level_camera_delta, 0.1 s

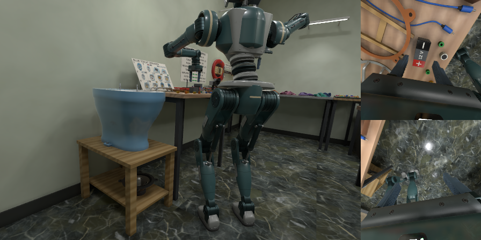R 550 -179 1479, 0 100 0, 97 0 23, 110. L 115 -56 1527, 0 100 0, 84 0 -54, 62. Base. Camera 846, 1 18 98, 100 -5 0

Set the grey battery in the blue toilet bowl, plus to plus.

R500500500 L500511500500500500500
